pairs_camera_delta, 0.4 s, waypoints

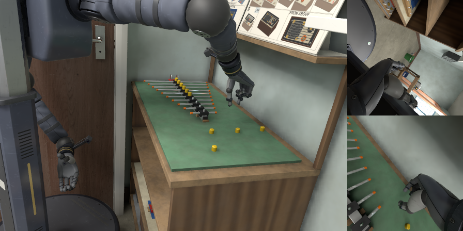R 227 -51 1036, -9 92 39, 82 -15 55, 17, tips 15 25 124, 15 69 125, 7 43 74, -10 40 66, -21 39 60. L -383 196 994, 11 -10 -99, -40 -92 5, 96, tips 15 12 123, 21 -106 124, 4 -106 125, -13 -107 122, -28 -104 102. Base. Camera 1217, 9 -92 -38

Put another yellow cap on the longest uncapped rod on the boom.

R: position x=+81 y=+43 z=-55 rotation rx=-1.7 ry=+16.9 rz=+7.2 grip=+1 thumb thumb_x=+0 thumb_y=+0 thumb_z=+0 index index_x=+0 index_y=+0 index_z=+0 middle middle_x=+0 middle_y=+0 middle_z=+0 ring ring_x=+0 ring_y=+0 ring_z=+0 little little_x=+1 little_y=+0 little_z=-1 | L: position x=+0 y=+0 z=+0 | base forward=+0 left=+0 turn_left=+0.0
